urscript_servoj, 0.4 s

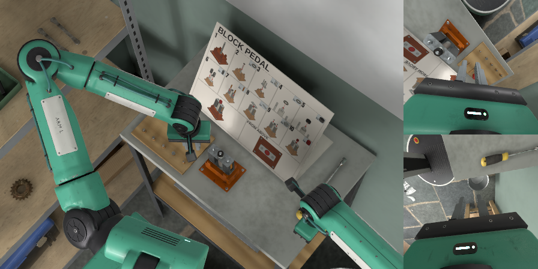R joints 122 41 -110 127 -69 77 -11, 425 -144 203, -1 1 -100, 100 0 -1, 29. L joints -46 126 44 133 103 -68 -77, 421 257 145, 1 -1 -100, -60 80 -1, 19. Torso joints 605. Base. Camera -24 -319 1857, 26 31 -91, 65 -75 -7
servoj([2.1250, 0.7226, -1.9194, 2.2208, -1.2082, 1.3523, -0.1877]) # right
rq_move(188) # right
servoj([-0.8018, 2.1956, 0.7736, 2.3141, 1.8009, -1.1879, -1.3416]) # left
rq_move(210) # left
set_torso([0.605])
set_base([0.000, 0.000, 0.0000])

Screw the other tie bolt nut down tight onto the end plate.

servoj([-0.7801, 2.0914, 0.6265, 2.3486, 1.6766, -1.1548, -0.5658]) # left
set_base([0.000, 0.000, -0.0002])
